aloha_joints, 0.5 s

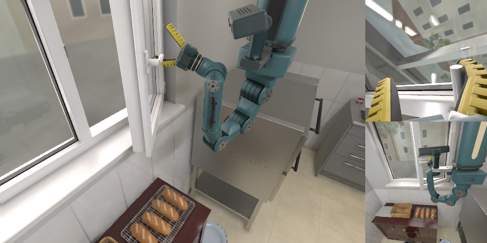R joints 21 21 43 111 -49 -63 -78, 275 -314 1805, 34 -85 40, 27 -32 -91, 92. Torso joints 649. Base. Camera 818 145 1972, -68 -44 -58, -56 83 4
[0.361, 0.369, 0.743, 1.944, -0.864, -1.103, -1.359, 1.00, 0.649, 0.000, 0.000, 0.000]

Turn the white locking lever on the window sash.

[0.347, 0.420, 0.777, 1.888, -0.870, -1.103, -1.450, 1.00, 0.650, 0.000, 0.000, 0.000]
